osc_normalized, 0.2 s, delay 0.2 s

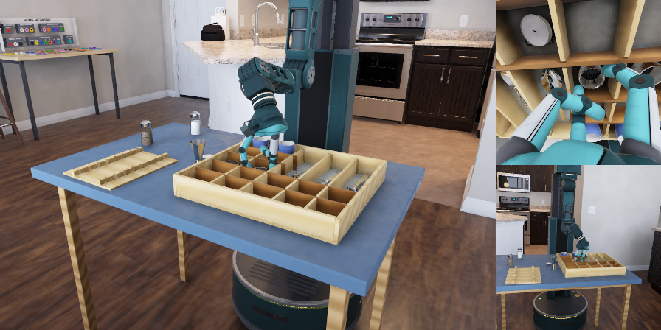R 399 51 50, -2 4 -100, -60 -80 -2, 49, tips 0 30 106, 43 25 153, -16 9 162. Base. Camera 1242 458 415, -81 -45 -36, -49 87 1

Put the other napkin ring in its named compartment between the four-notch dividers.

[-0.004, 0.001, 0.085, 0.000, 0.000, 0.000, 0.28, 0.000, 0.000, 0.000, 0.000, 0.000, 0.000, 0.000, 0.000, 0.000, 0.000, 0.000, 0.000]
